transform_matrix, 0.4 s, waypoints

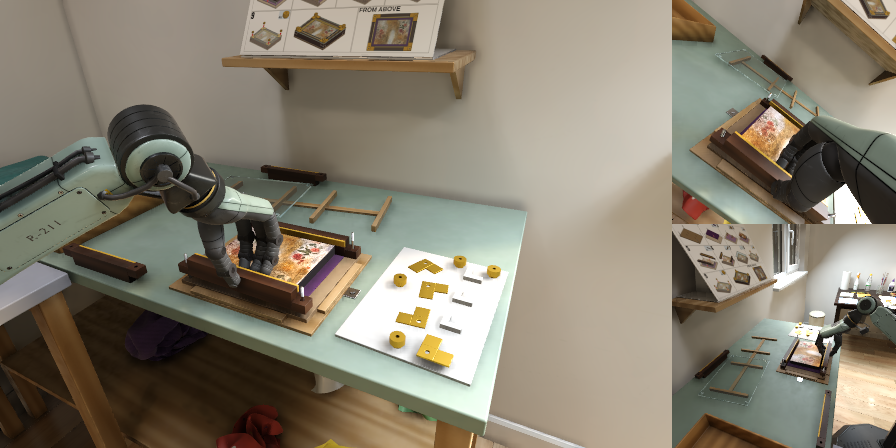R 302 -253 61, -1 0 -100, 91 -41 -1, 17, tips 19 38 148, 27 74 150, 5 74 150, -16 73 145. Base. Camera -224 -425 411, 89 3 -46, 2 -100 -3
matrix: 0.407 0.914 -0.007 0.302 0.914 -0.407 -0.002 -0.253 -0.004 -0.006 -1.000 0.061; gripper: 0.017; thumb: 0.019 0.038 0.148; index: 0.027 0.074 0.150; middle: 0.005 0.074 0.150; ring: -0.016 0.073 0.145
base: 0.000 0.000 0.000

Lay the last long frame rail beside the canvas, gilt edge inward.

matrix: 0.407 0.913 -0.007 0.302 0.913 -0.407 -0.002 -0.253 -0.004 -0.005 -1.000 0.062; gripper: 0.019; thumb: 0.019 0.037 0.149; index: 0.027 0.075 0.150; middle: 0.005 0.075 0.150; ring: -0.016 0.074 0.145
